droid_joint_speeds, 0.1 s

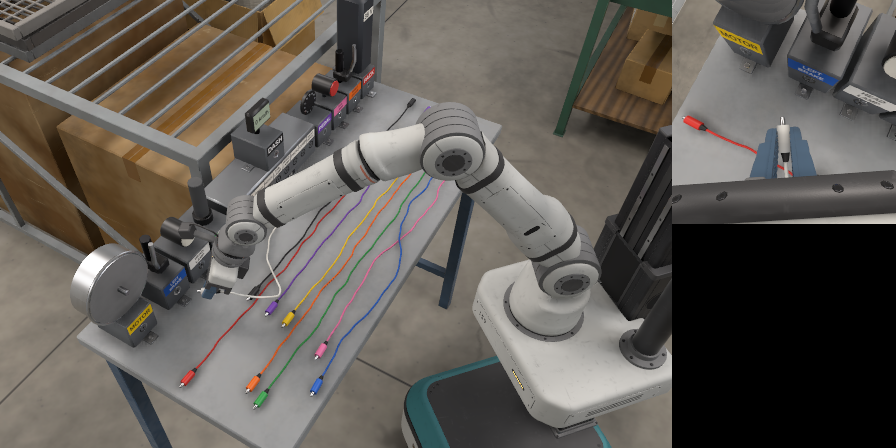R joints 16 35 88 -1 32 3, 719 -195 934, 41 -13 -90, -31 -95 0, 12. Torso joints 431. Base. Camera 711 588 1956, -21 -63 -75, -95 31 0

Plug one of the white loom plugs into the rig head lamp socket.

[0.06, -0.03, 0.21, -0.60, -0.12, 1.18, 1.00, 0.000, 0.000, 0.000, 0.00]
